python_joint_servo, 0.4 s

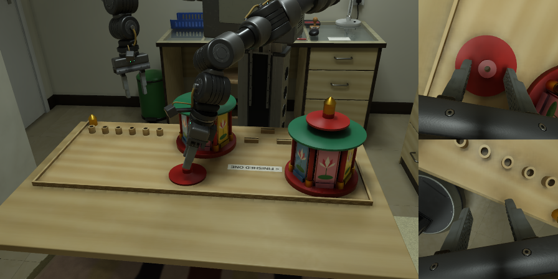R joints 107 39 -117 112 -63 4 -71, 510 -255 125, 8 11 -99, 79 -62 -1, 46. L joints 86 -10 -123 19 -53 38 71, 726 41 58, 14 -31 -94, -91 -42 0, 46. Torso joints 696. Base. Camera 1472 455 595, -79 -37 -49, -40 91 -4
right.servo_j([1.874, 0.686, -2.038, 1.951, -1.099, 0.078, -1.233])
right.gripper.move(0.046)
left.servo_j([1.498, -0.173, -2.145, 0.324, -0.922, 0.655, 1.231])
left.gripper.move(0.046)
torso.move(0.696)
base.move(0.000, 0.000, 0.000)

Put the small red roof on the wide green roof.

right.servo_j([1.865, 0.747, -2.179, 1.701, -1.081, 0.171, -1.720])
left.servo_j([1.501, -0.173, -2.143, 0.326, -0.925, 0.655, 1.229])
torso.move(0.694)
